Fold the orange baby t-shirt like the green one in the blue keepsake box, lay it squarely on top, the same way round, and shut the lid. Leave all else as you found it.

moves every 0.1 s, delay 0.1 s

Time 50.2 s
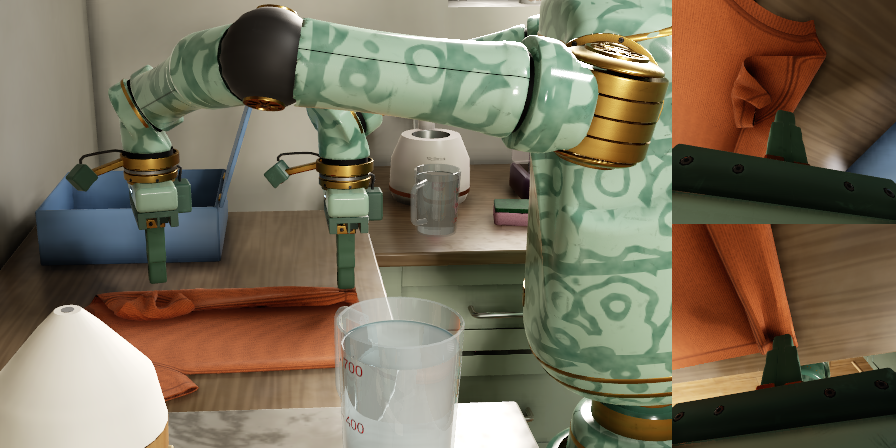C518 R504607531500600496493504600000e516554605 L446603526500600498472502596000e487526472

R501505501 L502512500
R501504500499500500500 L501511499498502500500
R501503500 L501508499498502500500
L501505500
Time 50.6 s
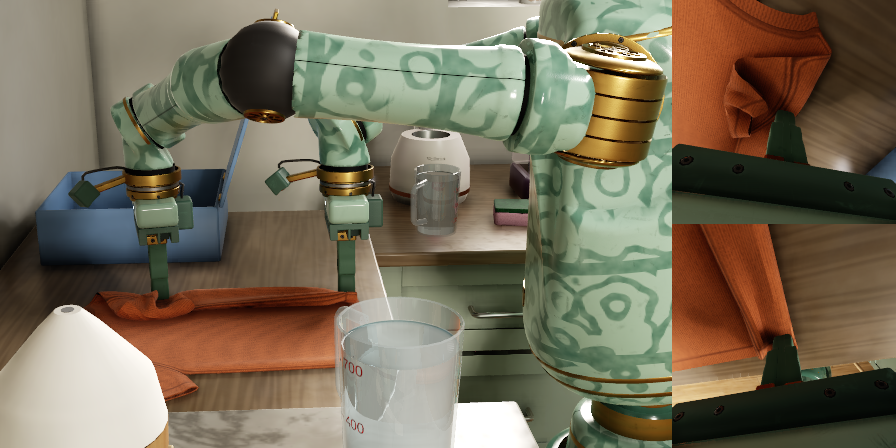C518 R505609531501600494493506600000e517557606 L446608526501600494475506597000e486529475

R501501500
hold
hold
R500500499500500500510 L501501498500500500510
R500500497500500500512 L501501496500500500517
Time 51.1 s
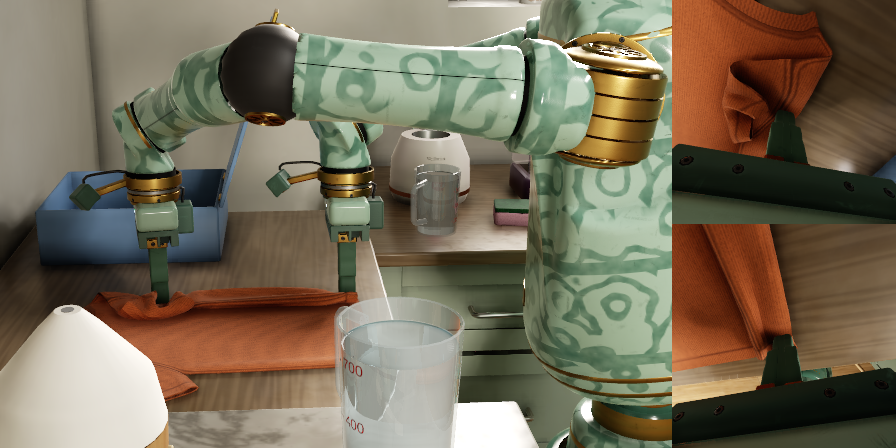C518 R505610532501600494493506600000e517557607 L446609526501600494476506597000e486530475

R500500496 L502501494
R501500496500500500506 L502501494500500500509
R501500497 L502501494
R500500497500501500505 L502501495501500500508
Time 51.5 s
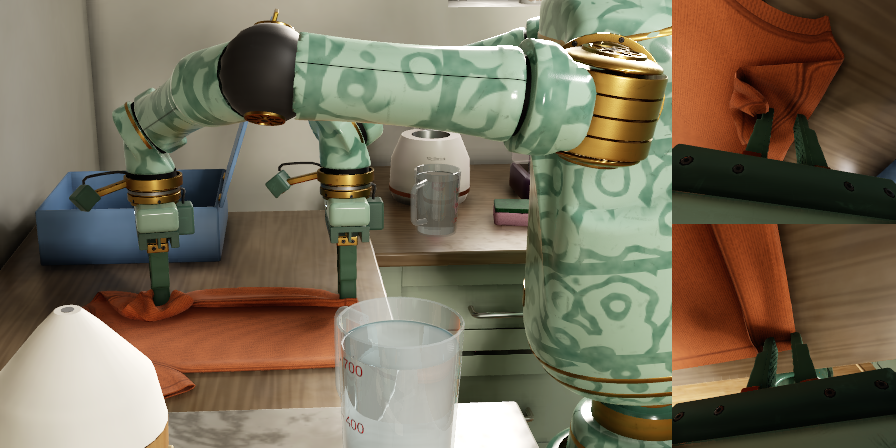C518 R505610530501600494493506600018e517557605 L446609524501600494476506597026e486529473

R500500497 L501501495
R501500496500500500506 L501501495501500500509
R501500496501499500500 L502501494
R500500496501500501506 L502501494501500500508
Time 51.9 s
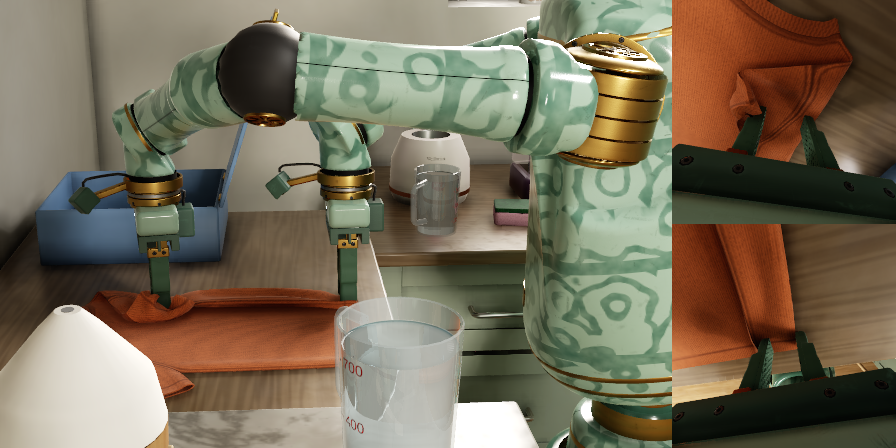C518 R505610529501600494494506600029e517557604 L447609522501600496476504597043e487529470

R500500497501500501500 L502501494
R501500497501500500506 L502501495500499500508
R501499497 L501501495500499500500
R500499496501500500506 L501501494500500500509
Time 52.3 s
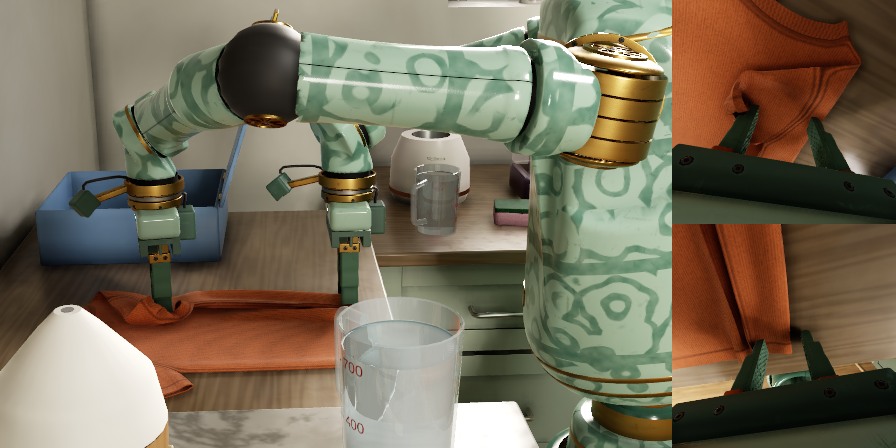C518 R505610528500600495493505600041e516556602 L448609520501600497476503597059e487529467

R500500496 L502501494
R501500497500500500506 L502501495500500500508
R501500497500500500500 L502501495
R500500497 L501501494500500500509
